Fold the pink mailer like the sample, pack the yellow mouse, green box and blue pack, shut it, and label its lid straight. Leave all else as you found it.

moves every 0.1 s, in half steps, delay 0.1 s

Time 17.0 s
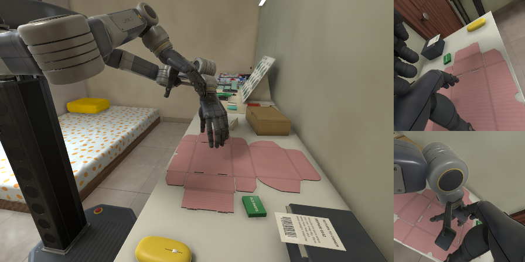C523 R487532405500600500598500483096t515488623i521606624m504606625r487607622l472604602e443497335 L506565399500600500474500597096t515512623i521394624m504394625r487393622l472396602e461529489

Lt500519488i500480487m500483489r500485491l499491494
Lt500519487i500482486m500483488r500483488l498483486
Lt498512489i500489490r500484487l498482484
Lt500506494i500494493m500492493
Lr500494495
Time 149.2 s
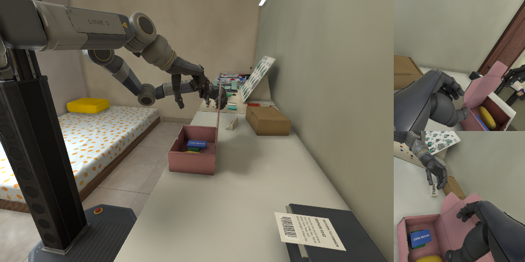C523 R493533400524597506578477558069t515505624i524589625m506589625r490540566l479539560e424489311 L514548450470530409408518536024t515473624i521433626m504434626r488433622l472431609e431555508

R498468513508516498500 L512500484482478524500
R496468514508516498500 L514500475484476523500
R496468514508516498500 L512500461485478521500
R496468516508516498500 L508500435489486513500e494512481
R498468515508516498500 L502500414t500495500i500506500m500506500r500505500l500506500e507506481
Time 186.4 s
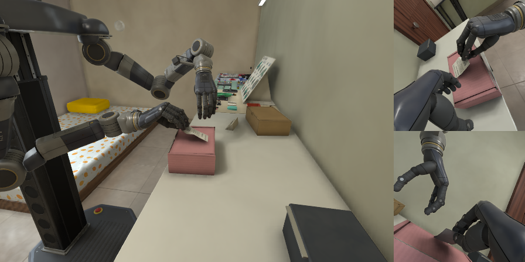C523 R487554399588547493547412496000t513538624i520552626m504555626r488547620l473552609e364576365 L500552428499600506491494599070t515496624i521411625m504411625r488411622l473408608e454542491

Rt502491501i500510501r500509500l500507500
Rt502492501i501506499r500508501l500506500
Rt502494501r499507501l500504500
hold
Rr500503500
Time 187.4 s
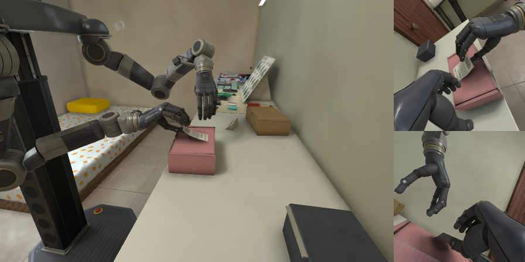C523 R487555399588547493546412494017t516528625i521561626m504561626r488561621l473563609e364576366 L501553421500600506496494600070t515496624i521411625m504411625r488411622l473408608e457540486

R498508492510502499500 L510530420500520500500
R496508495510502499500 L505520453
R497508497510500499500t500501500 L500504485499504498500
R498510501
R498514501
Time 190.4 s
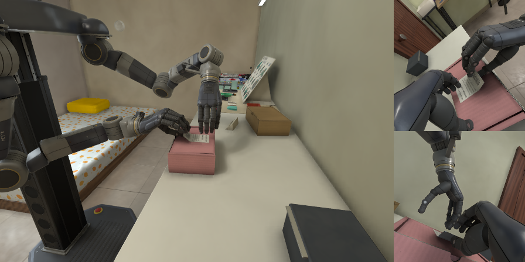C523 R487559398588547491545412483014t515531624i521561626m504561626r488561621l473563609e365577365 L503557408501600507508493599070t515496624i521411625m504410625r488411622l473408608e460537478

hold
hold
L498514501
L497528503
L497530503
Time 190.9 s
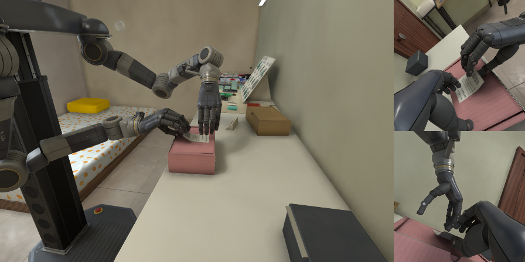C523 R487559398588547491545412483015t515531624i521561626m504561626r488561621l473563609e365577365 L503561408501600507508493599070t515496624i521411625m504410625r488411622l473408608e459539478

Rt500500501 L498526501
L498518501
hold
hold
Li501498500m501499501
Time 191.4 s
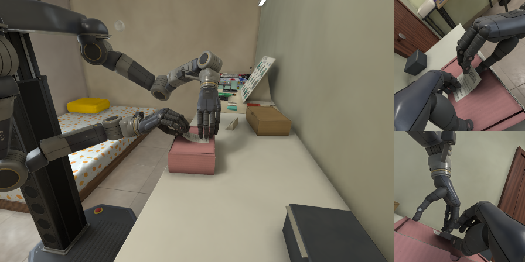C523 R487559398588547491545412483015t515531625i521561626m504561626r488561621l473563609e366576365 L503562408501600505508495600069t515496624i521412625m504412624r488411622l473408608e457541479

Rt500499500
Lm500498501
R496500499 Lm500498502
R492500500
R492498500 Li500498500
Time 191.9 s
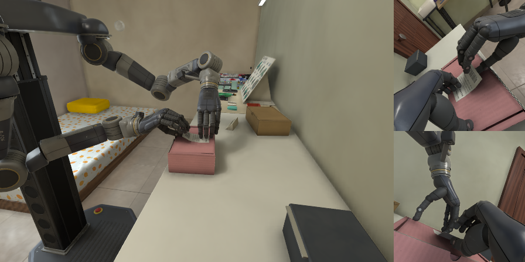C523 R486559398588547491545412483016t515530625i521561626m504561626r488561621l473563609e365576365 L503562408501600505508495600070t515496624i521411625m504412624r488411622l473408608e457541479

R492498500 Lm500497502
R490498501
R490498501
R488496501 Lm499496502
R486496502t500502500 Li500501500
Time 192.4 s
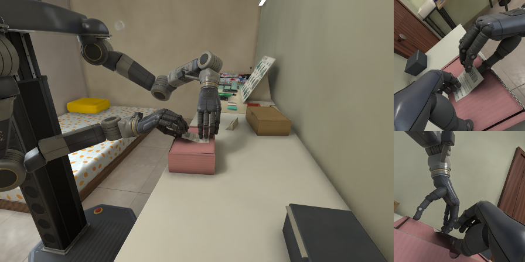C523 R485559398588547491545412483016t516529625i521561626m504561626r488561621l473563609e363576365 L503562408501600505508495600070t515496624i521410625m505412625r488411622l473408608e457541479

R484496502t499502499e483498507 Lm498496503
R482496503 Lm498495503
R489500499t500502500
hold
hold
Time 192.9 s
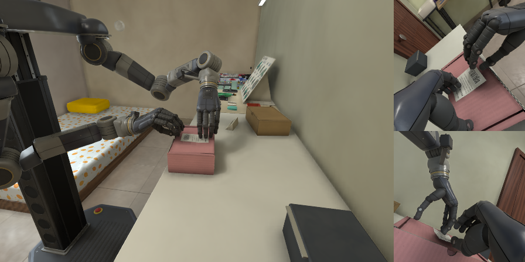C523 R482559399588547491545412483014t515532625i521561626m504561626r488561621l473563609e360576366 L503562408502600505509495600070t515496624i521411625m504412626r488411622l473408608e457541479

Rt500501500
Lm499494501
hold
hold
R499502498
Lm499494501
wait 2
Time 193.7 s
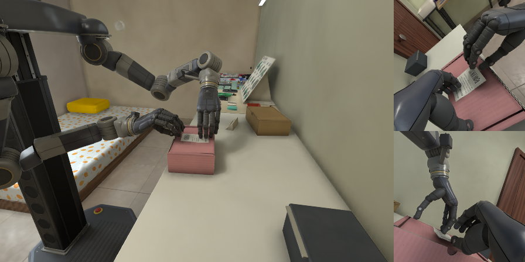C523 R482559398588547491545412483013t515533625i521561626m504561626r488561621l473563609e360576366 L503562408501600505509495600070t515496624i521411625m504411625r488411622l473408608e457541479

R478480488498502501500t500493500i500507500m500508500r500507500l500507500 L498498501m499494502
R459462472494502502500t500484500i500516500m500512500r500513500l500511500 L494486502
R470450446492502500500t500477500i500521500m500517500r500519501l498521500 L471488500
R496442422492504500500t500474500i500525500m500521501r500522501l498525498 L448494500m500501499
R516444412492504502500t500473499i500527499m500524500r500528500l499525495 L459510501m501504499
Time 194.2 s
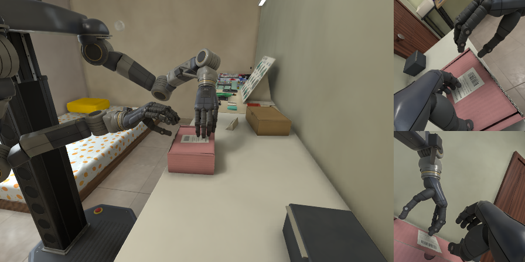C523 R477550387587547487546412486055t515510625i521583626m504579626r488581622l471585610e351573369 L497561408501600507508493599073t515496624i521411625m503406627r488411622l473408608e456543480

R528448409492504502500t500479498i500523498m500527499r500521500l501517494 L484522502m501505499
R532452408492504500500t500486498r500514499l502509495 L498518501
R531458414494504500500m500511499r500508499l501506497 L499510502
R518474447496502499500 L499496502m500502501
R506490484 L495486504
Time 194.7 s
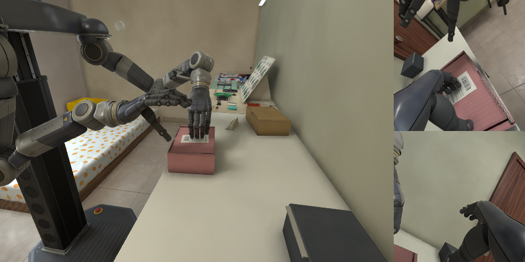C523 R485538365586547481546412490096t515488623i521606624m504606625r488606622l472604602e360576370 L496562408501600506508494599071t515496624i521411625m504409625r488411622l473408608e455545481

R498498501 L472486504m500502500e500498508
L453494503
L463510502
L485522500m500499500
L498516499
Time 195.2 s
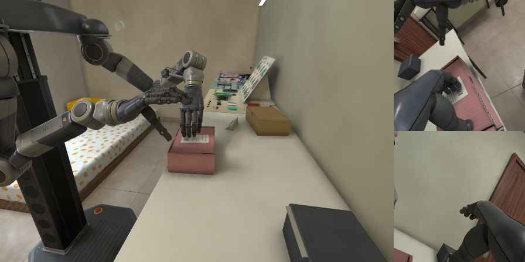C523 R484538365586547481546412490096t515488623i521606624m504606625r488606621l472604602e360576370 L489563409501600507508493599070t515496624i521411625m504412625r488411622l473408608e452547483

hold
hold
L499486504m500497501
L501466512501498502500t500503500i499496500m500493501r500496500l500497499
L505454532500492500500t500512500i500488500m500487500r500489500l500492496
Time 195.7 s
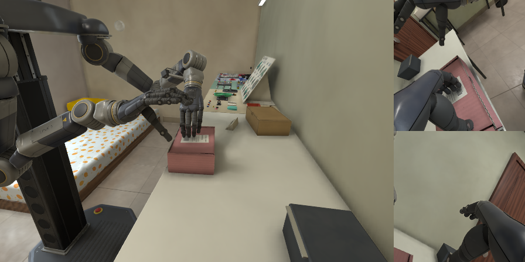C523 R485538365586547481546412490096t515488623i521606624m504606625r488606621l472604602e361576370 L489560410500600506508494600072t515496624i521410625m504409625r487410622l473408608e453546483

L507454552500486500500t500515499i500487500m500484500r500486500l499488494
L509456566498484501500t500512499m500489500
L510458572496482501500i500495499r500493499l499494497
L512458571496482499500l499495497
L511460568498484499500e495486539
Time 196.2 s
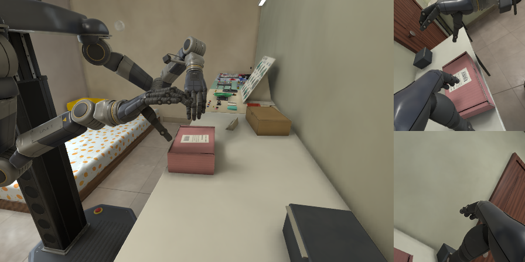C523 R485538365586547481546412490096t515488623i521606624m504606625r488606621l472604602e360576370 L492548427500600504492496600096t515512623i521395625m504394625r487394621l472399604e452545492

L506474542500490500500r500499500
hold
hold
hold
hold
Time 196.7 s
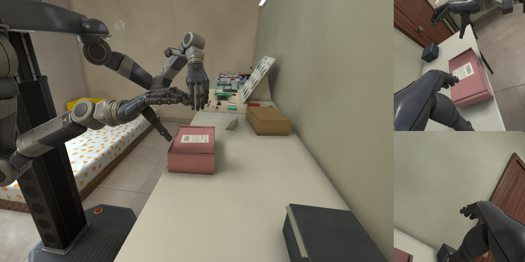C523 R485538365586547481546412490096t515488623i521606624m504606625r488606621l472604602e360576370 L493545432500600503488497599096t515512623i521395624m504394625r487393621l472398604e452543495

hold
hold
hold
hold
hold
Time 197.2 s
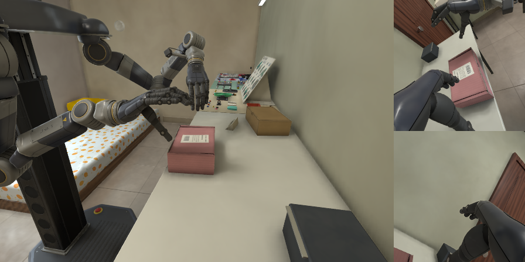C523 R485538365586547481546412490096t515488623i521606624m504606625r488606621l472604602e360576370 L493545432500600504488496599096t515512623i521395624m504394625r487393621l472398604e452543495

hold
hold
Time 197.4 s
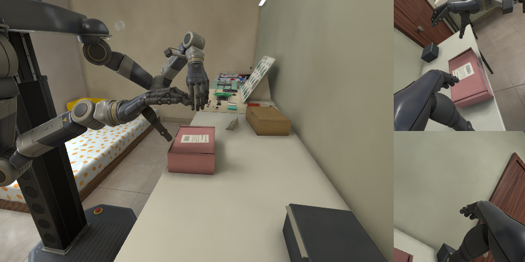C523 R485538365586547481546412490096t515488623i521606624m504606625r488606621l472604602e360576370 L493545432500600504488496599096t515512623i521395624m504394625r487393621l472398604e452543495

hold
hold
hold
hold
hold
hold
hold
Ll500498499
done
